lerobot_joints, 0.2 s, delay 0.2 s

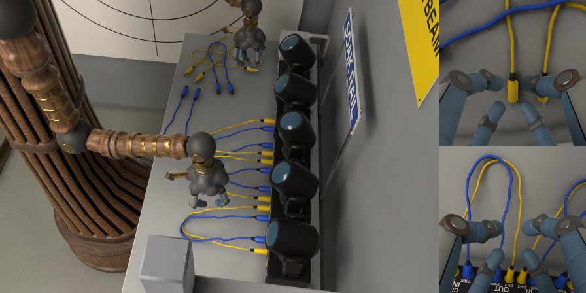R joints 52 0 -43 111 2 -106 -64, 545 -306 159, 8 1 -100, 57 82 6, 43, tips 0 -31 179, 32 0 179, 1 31 179, -31 0 179. L joints 71 47 -101 80 48 -74 -35, 617 434 58, 3 -1 -100, -59 81 -3, 38, tips 0 29 179, 29 0 179, 0 -29 179, -29 0 179. Torso joints 656. Base. Camera 632 -955 1391, -5 57 -82, 99 12 2
{"right_j1.pos": 52.0, "right_j2.pos": 0.0, "right_j3.pos": -42.9, "right_j4.pos": 110.5, "right_j5.pos": 1.6, "right_j6.pos": -105.7, "right_j7.pos": -63.5, "right_grip.pos": 22, "right_thumb_x.pos": 0.0, "right_thumb_y.pos": -31.4, "right_thumb_z.pos": 178.8, "right_index_x.pos": 31.7, "right_index_y.pos": -0.4, "right_index_z.pos": 178.7, "right_middle_x.pos": 0.6, "right_middle_y.pos": 30.8, "right_middle_z.pos": 178.8, "right_ring_x.pos": -31.1, "right_ring_y.pos": -0.3, "right_ring_z.pos": 179.0, "left_j1.pos": 71.1, "left_j2.pos": 47.0, "left_j3.pos": -100.5, "left_j4.pos": 80.0, "left_j5.pos": 47.8, "left_j6.pos": -73.5, "left_j7.pos": -35.5, "left_grip.pos": 19, "left_thumb_x.pos": 0.0, "left_thumb_y.pos": 28.8, "left_thumb_z.pos": 178.8, "left_index_x.pos": 29.3, "left_index_y.pos": -0.4, "left_index_z.pos": 178.5, "left_middle_x.pos": 0.3, "left_middle_y.pos": -28.8, "left_middle_z.pos": 178.8, "left_ring_x.pos": -29.0, "left_ring_y.pos": 0.3, "left_ring_z.pos": 178.8, "t1.pos": 655.7, "forward.pos": 0.0, "left.pos": 0.0, "turn_left.pos": 0.0}

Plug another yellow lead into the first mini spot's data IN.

{"right_j1.pos": 52.0, "right_j2.pos": -0.1, "right_j3.pos": -42.9, "right_j4.pos": 110.7, "right_j5.pos": 1.6, "right_j6.pos": -105.8, "right_j7.pos": -63.6, "right_grip.pos": 22, "right_thumb_x.pos": 0.0, "right_thumb_y.pos": -30.9, "right_thumb_z.pos": 178.1, "right_index_x.pos": 31.6, "right_index_y.pos": 0.3, "right_index_z.pos": 178.3, "right_middle_x.pos": 0.5, "right_middle_y.pos": 31.2, "right_middle_z.pos": 178.9, "right_ring_x.pos": -30.9, "right_ring_y.pos": -0.1, "right_ring_z.pos": 178.9, "left_j1.pos": 67.4, "left_j2.pos": 45.8, "left_j3.pos": -100.5, "left_j4.pos": 73.0, "left_j5.pos": 48.2, "left_j6.pos": -70.5, "left_j7.pos": -36.8, "left_grip.pos": 16, "left_thumb_x.pos": 0.0, "left_thumb_y.pos": 24.8, "left_thumb_z.pos": 178.8, "left_index_x.pos": 26.3, "left_index_y.pos": -0.4, "left_index_z.pos": 178.5, "left_middle_x.pos": 0.3, "left_middle_y.pos": -24.8, "left_middle_z.pos": 178.8, "left_ring_x.pos": -25.0, "left_ring_y.pos": 0.3, "left_ring_z.pos": 178.8, "t1.pos": 655.1, "forward.pos": 0.0, "left.pos": 0.0, "turn_left.pos": 0.0}
